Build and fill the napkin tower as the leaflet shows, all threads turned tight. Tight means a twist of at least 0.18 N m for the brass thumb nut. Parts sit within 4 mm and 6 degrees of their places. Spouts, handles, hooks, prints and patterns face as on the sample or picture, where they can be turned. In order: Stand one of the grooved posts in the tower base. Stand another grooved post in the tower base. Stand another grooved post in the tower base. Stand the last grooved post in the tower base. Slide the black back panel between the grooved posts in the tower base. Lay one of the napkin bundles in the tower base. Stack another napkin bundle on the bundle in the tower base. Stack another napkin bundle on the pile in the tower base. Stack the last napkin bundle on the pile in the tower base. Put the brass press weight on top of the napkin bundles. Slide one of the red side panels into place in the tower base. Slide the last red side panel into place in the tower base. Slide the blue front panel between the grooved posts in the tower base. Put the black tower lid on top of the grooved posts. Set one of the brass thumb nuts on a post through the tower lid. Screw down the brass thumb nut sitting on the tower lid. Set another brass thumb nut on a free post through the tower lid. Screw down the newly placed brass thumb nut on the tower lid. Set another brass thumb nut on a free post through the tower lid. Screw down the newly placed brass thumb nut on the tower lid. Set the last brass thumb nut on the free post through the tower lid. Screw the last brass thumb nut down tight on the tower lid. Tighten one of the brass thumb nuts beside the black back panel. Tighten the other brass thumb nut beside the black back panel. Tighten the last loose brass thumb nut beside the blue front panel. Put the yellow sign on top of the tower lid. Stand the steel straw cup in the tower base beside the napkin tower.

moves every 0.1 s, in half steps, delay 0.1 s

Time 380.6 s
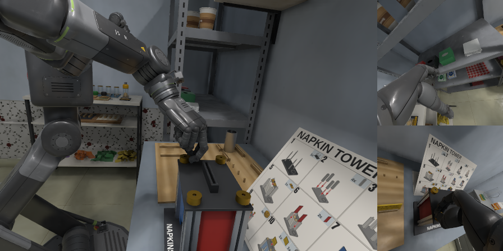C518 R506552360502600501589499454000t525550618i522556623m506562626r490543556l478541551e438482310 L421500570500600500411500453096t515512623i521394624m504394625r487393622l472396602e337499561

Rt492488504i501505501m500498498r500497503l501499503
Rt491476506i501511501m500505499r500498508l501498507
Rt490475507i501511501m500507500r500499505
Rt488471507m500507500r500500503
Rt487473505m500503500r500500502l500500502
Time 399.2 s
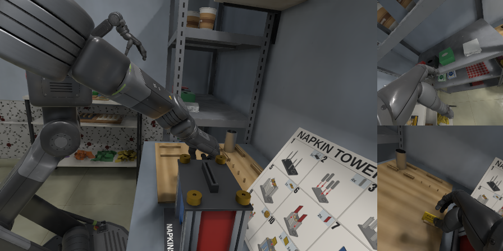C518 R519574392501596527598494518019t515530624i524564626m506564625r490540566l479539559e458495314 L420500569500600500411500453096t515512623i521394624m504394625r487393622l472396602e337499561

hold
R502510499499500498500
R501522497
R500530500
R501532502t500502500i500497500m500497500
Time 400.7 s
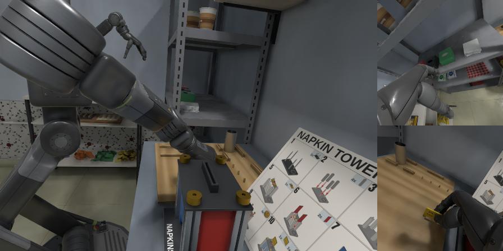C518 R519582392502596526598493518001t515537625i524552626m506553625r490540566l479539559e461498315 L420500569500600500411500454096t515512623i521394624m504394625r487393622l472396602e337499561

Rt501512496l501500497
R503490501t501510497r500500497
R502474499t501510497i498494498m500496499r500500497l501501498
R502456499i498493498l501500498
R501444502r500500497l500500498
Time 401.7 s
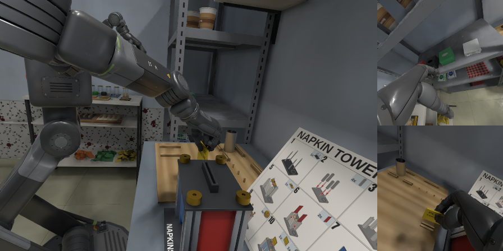C518 R519555391503597525598493517000t515538624i524551626m506553625r490541557l479540552e451488312 L420500569500600500411500453096t515512623i521394624m504394625r487393622l472396602e337499561

R500402469496502502500r500501499l500501499
R500416446496502500500
R498434425496502500500
R499452409496502500500r499501499
R499468403496502500500e424468500
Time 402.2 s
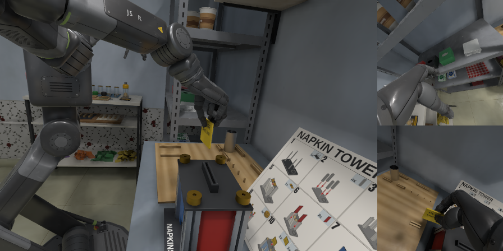C518 R519536378503598521599493516000t515538624i524551626m506553625r490541557l478541551e439479311 L420500569500600500411500454096t515512623i521394624m504394625r487393622l472396602e337499561

R499476398496502500500
R500478397496502502500
R499480400496502502500
R498480405496502500500
R498490425496502500500
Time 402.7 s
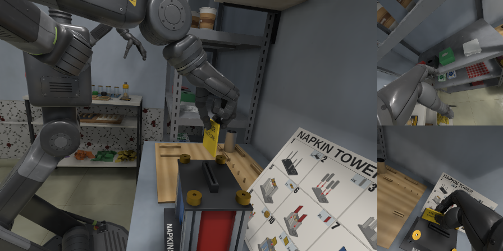C518 R518530350504598518599494514000t515538624i524551626m506553625r489542556l478542551e420475310 L420500569500600500411500453096t515512623i521394624m504394625r487393622l472396602e337499561

R500506455
R501514479
hold
hold
hold
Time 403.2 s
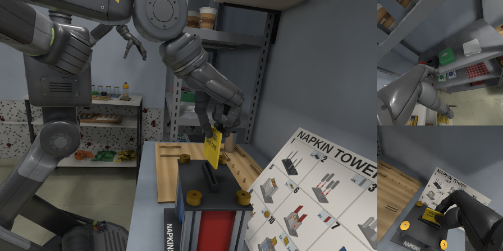C518 R518531343504599516599494513000t515538624i524551626m506553625r489542556l478542551e418476310 L420500569500600500411500453096t515512623i521394624m504394625r487393622l472396602e337499561

hold
hold
R503500501
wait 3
R503502501499508498500
R505506502499514494500
R504512503499512494500
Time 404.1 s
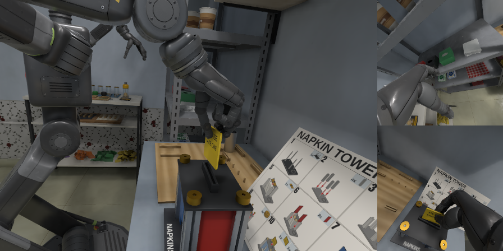C518 R518532343504599516599494511000t515538624i524551626m506553625r489542556l478542551e418476310 L420500569500600500411500454096t515512623i521394624m504394625r487393622l472396602e337499561

R504516503500508496500
R504518503
R501518502
R501516502
R501512502
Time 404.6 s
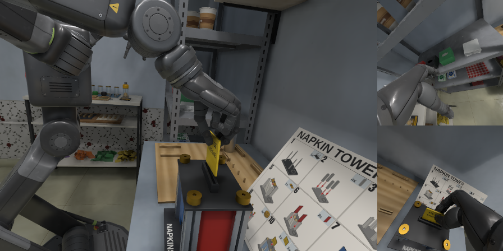C518 R518536343509598516599490505000t515538624i524551626m506553625r489542556l478542551e418473311 L420500569500600500411500454096t515512623i521394624m504394625r487393622l472396602e337499561

R502508504503500501500
R503506505
R503506501507500501500t503510497i499494498r500501500
R503506496509500500500
R504506494510500502500
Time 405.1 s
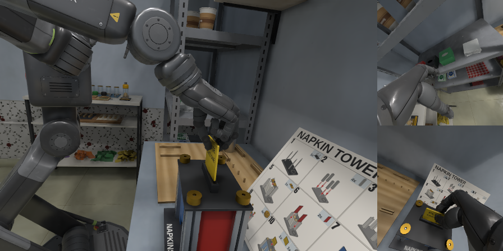C518 R518538344508598518599491505000t515538624i524551626m506553625r490542556l478542551e418474311 L420500569500600500411500453096t515512623i521394624m504394625r487393622l472396602e337499561

R503508496510500502500
R502510495507500501500
R504510494507500501500
hold
hold
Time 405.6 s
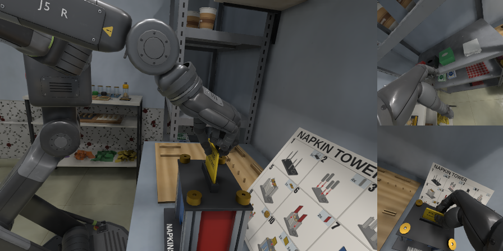C518 R519541342507596526600491504000t515538624i524551626m506553625r490543556l478542551e418479309 L420500569500600500411500454096t515512623i521394624m504394625r487393622l472396602e337499561

hold
R501500502
hold
hold
hold
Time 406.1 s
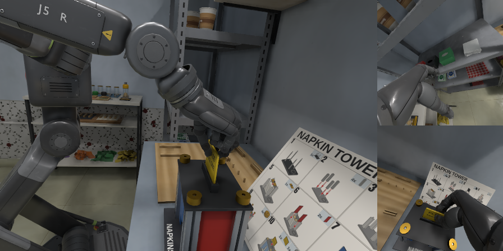C518 R519541342507596527600491504000t515538624i524551626m506553625r490543556l478542551e418479309 L420500569500600500411500454096t515512623i521394624m504394625r487393622l472396602e337499561

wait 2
R503502501
R503506501
hold
R501502502
hold
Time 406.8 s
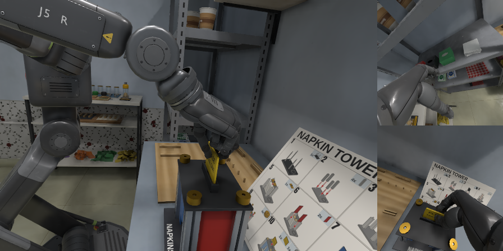C518 R519542342507596527600491504000t515538624i524551626m506553625r490543556l478542551e418479309 L420500569500600500411500454096t515512623i521394624m504394625r487393622l472396602e337499561

hold
hold
R503498501t501505498i499497499m500498499
Rt501500500i500499500m500499500
R503496501t500499500i500501500m500501500
Rt500499500i500502500m500502500
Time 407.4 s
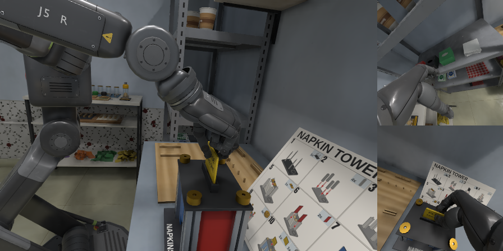C518 R519542342507596526600491504000t515537624i525552626m506553625r490543556l478542551e418479309 L420500569500600500411500454096t515512623i521394624m504394625r487393622l472396602e337499561

R501496502t500498500i500503500m500503500
R501492502t500498500i500503500m500503500
R501478502t500492500i499510499m500509500r500499502l500499501
R504462503t500498500i499505500m500503500r500498506l501498505
R506450513498500501500t500494500i499509500m500506500r500499505l500499504
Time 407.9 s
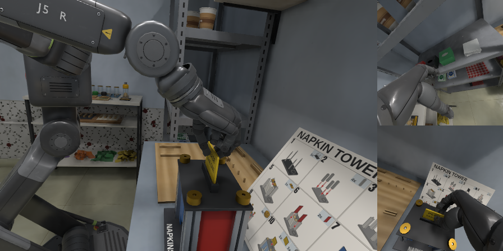C518 R518539342507596526600491504013t515531624i524558626m506560625r490542557l478541552e417478309 L420500569500600500411500453096t515512623i521394624m504394625r487393622l472396602e337499561

R511454530496498502500t500491500i500510500m500509500r500499503l500499503
R520478564496496500500t500485500i500515499m500515500r500500502l500500502
R532508591494496501500t500483500i500517500m500517500r500500502
R537524607494496501500t500482500i500518500m500518500r500500502l501500502e582492504
R536528609494496501500t500489500r500500502e590514502
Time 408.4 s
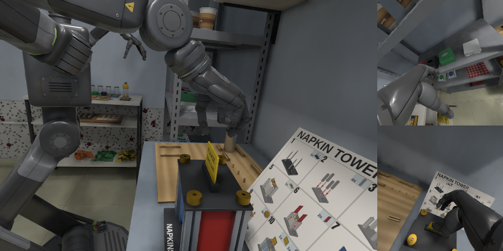C518 R523533356506597523599492506048t515515624i524578626m506578625r490541563l478540557e429474311 L420500569500600500411500453096t515512623i521394624m504394625r487393622l472396602e337499561

R535526606496496500500r500500502l501500502
R535526606496496500500r500500502
R534524604494496501500
R535524606494496501500r500499501
R537526607494496501500
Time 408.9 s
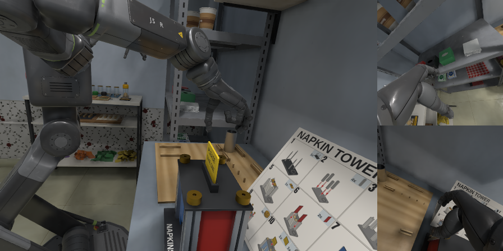C518 R531540380505598518599493510066t515506624i524587625m506587625r490541565l479540559e450485312 L420500569500600500411500454096t515512623i521394624m504394625r487393622l472396602e337499561

R536526605496496500500
R535528607494496501500
R535526606494496501500
R534526608494494501500e586582596
R533526607494494501500
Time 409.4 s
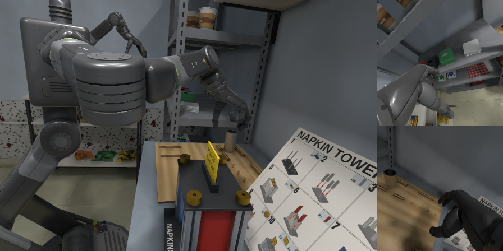C518 R540547410503599513599495515066t515506624i524587625m506587625r490540566l479540559e482518333 L420500569500600500411500454096t515512623i521394624m504394625r487393622l472396602e337499561

R533526607494496501500
R533526607494496501500
R533526607496496500500
R532526605496496500500
R533526602494496501500
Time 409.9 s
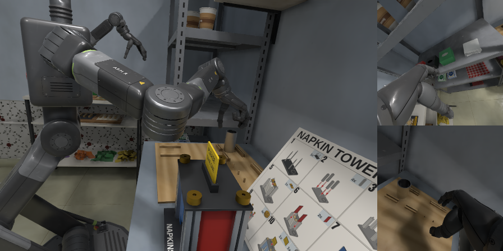C518 R549554437501600508598497519066t515506624i524587625m506587625r490540566l479540559e496528361 L420500570500600500411500453096t515512623i521394624m504394625r487393622l472396602e337499561

R533524602494494501500
R534524604496494500500
R533526602495496498500
R533526598495496498500
R528524589496496500500e502486599
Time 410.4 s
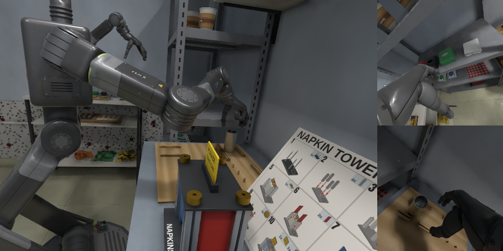C518 R557561464500600501597500523066t515506624i524587625m506587625r490540566l479540559e500529390 L420500570500600500411500453096t515512623i521394624m504394625r487393622l472396602e337499561

R520530559e499492565
R510532524
R503524501
hold
hold
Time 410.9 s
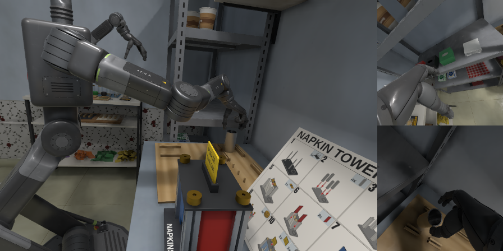C518 R560568475500600500597500525066t515506624i524587625m506587625r490540566l479540559e500529399 L421500570500600500411500453096t515512623i521394624m504394625r487393622l472396602e337499561

hold
hold
hold
hold
R500496496
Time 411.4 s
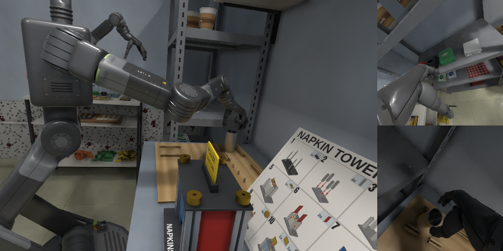C518 R560568475500600500597500525066t515506624i524587625m506587625r490540566l479540559e500529399 L420500570500600500411500453096t515512623i521394624m504394625r487393622l472396602e337499561

R499496494
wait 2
R499498498
hold
R497504499
R495514498500498500500
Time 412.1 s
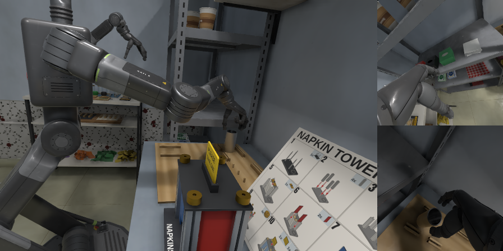C518 R560568475500600500597500525066t515506624i524587625m506587625r490540566l479540559e500529398 L420500570500600500411500454096t515512623i521394624m504394625r487393622l472396602e337499561

R495526498
R496530497
R496530497t500505500i500495500m500495500
R499522498
R501514497t500505500m500495500
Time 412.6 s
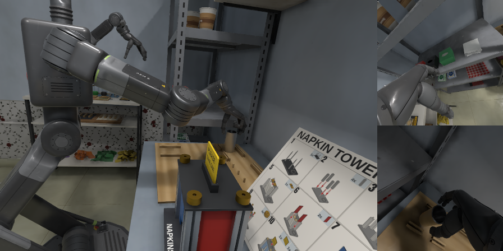C518 R560575475500600500597500525061t515508624i524585625m506585625r490540566l479540559e499532398 L420500570500600500411500454096t515512623i521394624m504394625r487393622l472396602e337499561

Rt500504500i500495500m500495500
Rt500504500i500495500m500495500
Rt500504500i500495500m500495500
Rt500504500i500495500m500495500
Rt500499500i500495500m501500500
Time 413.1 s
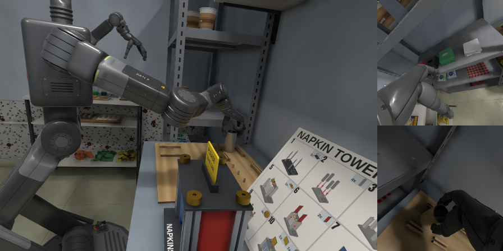C518 R560576475500600500597500525049t515514624i524578626m506578625r490540566l479540559e498533398 L420500570500600500411500453096t515512623i521394624m504394625r487393622l472396602e337499561

Rt500502500i500499500m500499500
Rt500508499i500498499m500497499r500500499l500500499
Rt501515498i499496499m500494498r500500497l500500497
R498494496t501515498i499494499m500493498
R499478498t501515498i499492499m500492498r500500497
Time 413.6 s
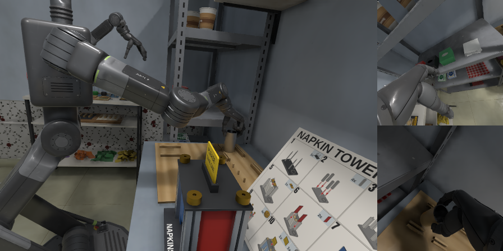C518 R560576475500600500597500525046t515516624i524576625m506577625r490540564l479540557e498533398 L420500570500600500411500453096t515512623i521394624m504394625r487393622l472396602e337499561

R498460492r500500497l501501498
R500452464500498500500l501501498
R500454428500496500500r500500497l501501498
R501458399500494500500r500501497l500500498e506488403
R500462388500494500500e499486394
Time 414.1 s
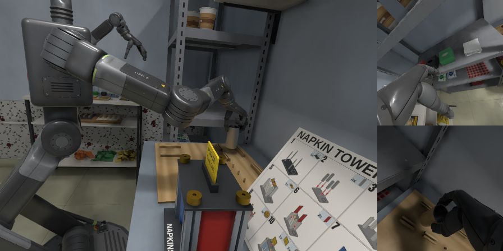C518 R560566463500600500596500528045t516516624i524576625m506576625r490540560l479541554e500530386 L421500570500600500411500454096t515512623i521394624m504394625r487393622l472396602e337499561

R499466385500494500500t500515498r500501497l500500498e492484394
R498466387500494500500
R497466386500494500500
R497466386501494502500r500501499l500501499
R494466385499494503500
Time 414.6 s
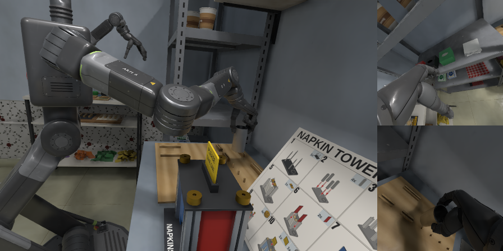C518 R559557433501600500594499533045t515516624i524576625m506576625r490541557l478541552e496526359 L420500570500600500411500454096t515512623i521394624m504394625r487393622l472396602e337499561

R492466385498492501500
R491466386500492500500t501515498r499501499
R487466388501494502500
R485464389501494502500
R483466390500494500500
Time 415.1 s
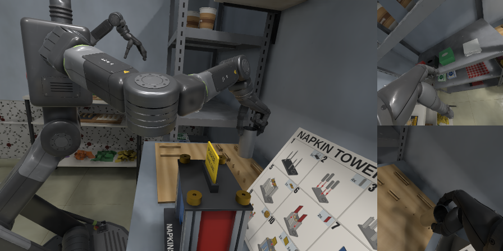C518 R557549404500600500592500539045t515516624i524576625m506576625r490542556l478542551e485517336 L420500570500600500411500454096t515512623i521394624m504394625r487393622l472396602e337499561

R481466389500494500500
R478466388500494500500
R474466390500494500500
R473466391498494501500
R469464393499494503500
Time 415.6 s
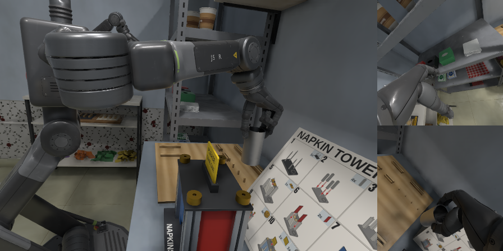C518 R551541375501600500590499544045t515516624i524576625m506576625r489542556l478542551e467501318 L420500569500600500411500454096t515512623i521394624m504394625r487393622l472396602e337499561

R468466395501494502500e427430465
R465466394500494500500e425442470
R464466395500494500500e429450477
R462468396501494502500e434458484
R459468395499494503500e437472486
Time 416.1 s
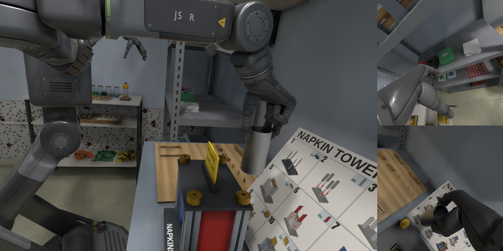C518 R541532348500600500588500548045t515516624i524576625m506576625r489542556l478542551e448486311 L420500569500600500411500454096t515512623i521394624m504394625r487393622l472396602e337499561

R458466398498494501500e441480489
R457466399500494500500
R455468400500492500500
R455476400498492501500
R455498404498492501500
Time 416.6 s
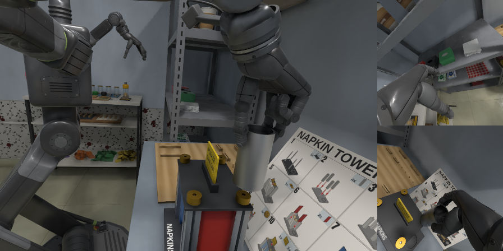C518 R530525321501600500584499554045t515516624i524576625m506576625r489542556l478542551e434483309 L420500569500600500411500454096t515512623i521394624m504394625r487393622l472396602e337499561

R458526411499492503500
R471564436501492502500
R486594467500494500500
R496610493498494501500
R499614507
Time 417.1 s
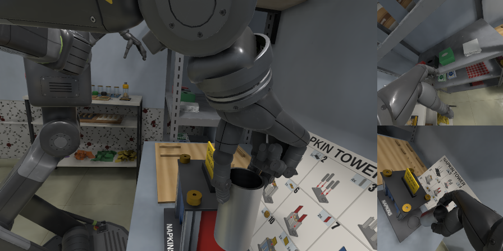C518 R523539307500600500581499558045t515516624i524576625m506576625r489542556l478542551e431487308 L420500569500600500411500454096t515512623i521394624m504394625r487393622l472396602e337499561

R500610513498496501500
R500600513500496500500
R499580512500496500500
R499556507
R500526504
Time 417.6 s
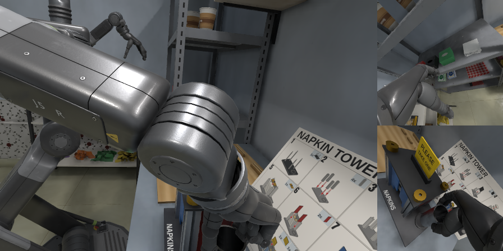C518 R523566309500600500579500561045t515516624i524576625m506576625r489542556l478542551e434495307 L420500569500600500411500454096t515512623i521394624m504394625r487393622l472396602e337499561

hold
hold
hold
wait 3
R503498505
hold
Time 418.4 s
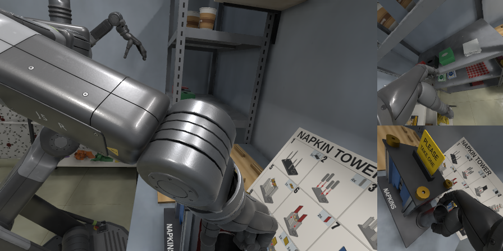C518 R523567309500600500579500561045t515516624i524576625m506576625r489542556l478542551e435495307 L420500569500600500411500454096t515512623i521394624m504394625r487393622l472396602e337499561

hold
hold
hold
hold
hold
R501508502
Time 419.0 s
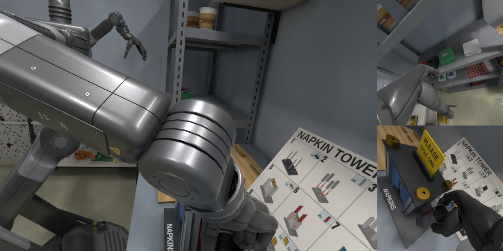C518 R523567310500600500579500561045t515516624i524576625m506576625r489542556l478542551e435495307 L420500569500600500411500453096t515512623i521394624m504394625r487393622l472396602e337499561

R499518503
R499520503
R501518502
R501516502
R501516502
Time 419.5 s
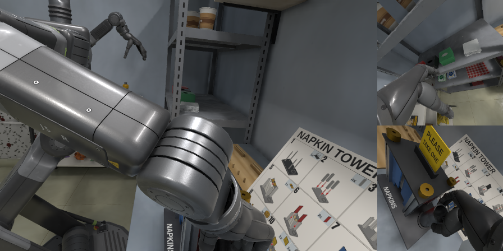C518 R523571310500600500579500561045t515516624i524576625m506576625r489542556l478542551e436496307 L420500569500600500411500454096t515512623i521394624m504394625r487393622l472396602e337499561

hold
R501502502
hold
hold
Rt501508499i499496499m500496499
R501496502t501500500i500499500m500499500
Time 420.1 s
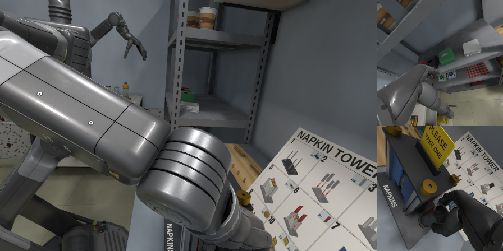C518 R523574310500600500579500561045t515515624i524576625m506576625r489542556l478542551e436497307 L420500569500600500411500454096t515512623i521394624m504394625r487393622l472396602e337499561

Rt500499500i500501500m500501500
R501492502t499499500i500502500m500502500
R501476502t499499500i500503500m500503500
R501454502498502501500t499500500i500501500m500501500
R499430498498510501500t500495500i500506500m500506500r500499501l500499501
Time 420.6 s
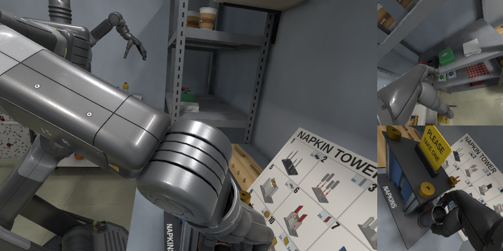C518 R523569309500600500579500561051t515513624i524579625m506579625r489542556l478542551e435495307 L420500569500600500411500453096t515512623i521394624m504394625r487393622l472396602e337499561

R496412493500518500500t500490500i500511500m500511500r501497503l500500503
R490398480500528500500t500490500i500511500m500511500r500498506l500499503
R484394468501534502500r500499505l501498506
R481394458500536500500e462444508
R482400455500534500500r500500502l500500503e465448511
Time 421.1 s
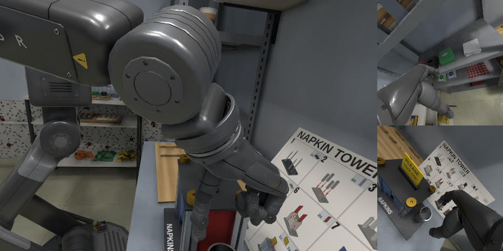C518 R519544303499600499592501539073t515503624i524590625m506591625r490540562l478539557e425484308 L420500569500600500411500454096t515512623i521394624m504394625r487393622l472396602e337499561

R485422465500530500500r500500502l500500502
R488448472500526500500r500500502
R495488485500516500500r500500502
R499518494r500500502l501500501
R502524499
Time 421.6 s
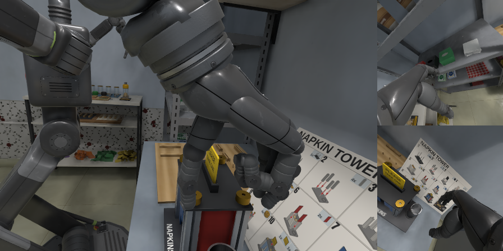C518 R516535296499600500598501522073t515502624i524590625m506591625r490540565l478539559e421478309 L420500569500600500411500453096t515512623i521394624m504394625r487393622l472396602e337499561

R503510501500500500500
hold
hold
hold
hold
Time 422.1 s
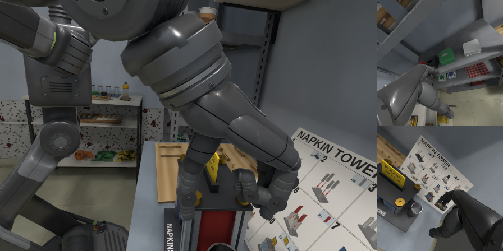C518 R517536296500600500598500522073t515502624i524590625m506591625r490540566l479539560e421479309 L420500569500600500411500453096t515512623i521394624m504394625r487393622l472396602e337499561

hold
hold
hold
hold
hold
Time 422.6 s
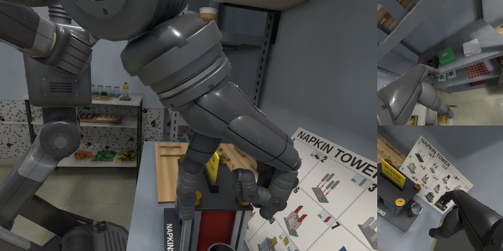C518 R517536296500600500598501522073t515502624i524590625m506591625r490540566l479539560e421479309 L420500569500600500411500454096t515512623i521394624m504394625r487393622l472396602e337499561

done
